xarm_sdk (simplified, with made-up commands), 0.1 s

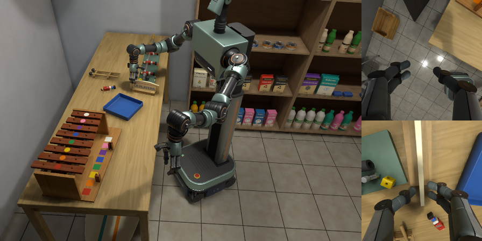R 423 -417 81, 3 4 -100, 67 74 5, 22, tips 0 -20 145, 12 19 146, -12 19 147. L 632 545 307, 19 10 -98, -8 -99 -11, 45, tips 0 32 145, 12 -31 146, -12 -31 146. Base. Camera 989 1207 1260, -38 -63 -67, -88 47 5
right.set_servo_cartesian([423.1, -417.2, 81.3, 177.1, -0.1, 138.0])
right.set_gripper_position(149)
right.move_thumb(0.0, -20.0, 145.4)
right.move_index(11.5, 19.1, 146.2)
right.move_middle(-11.5, 19.4, 146.8)
left.set_servo_cartesian([632.1, 545.0, 306.5, -173.4, -10.5, -6.0])
left.set_gripper_position(307)
left.move_thumb(0.0, 31.9, 145.0)
left.move_index(11.5, -30.8, 146.3)
left.move_middle(-11.5, -30.6, 146.5)
base.move(0.0, 0.0, 0.0)

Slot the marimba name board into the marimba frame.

right.set_servo_cartesian([423.1, -417.3, 81.6, 177.1, 0.0, 138.0])
right.set_gripper_position(118)
right.move_thumb(0.0, -16.0, 145.4)
right.move_index(11.5, 16.1, 146.2)
right.move_middle(-11.5, 14.4, 146.8)
left.set_servo_cartesian([632.1, 545.0, 306.7, -173.3, -10.5, -6.0])
left.move_thumb(0.0, 31.4, 145.0)
left.move_index(11.5, -30.4, 146.2)
left.move_middle(-11.5, -30.7, 146.4)
base.move(0.3, 0.1, 0.0)
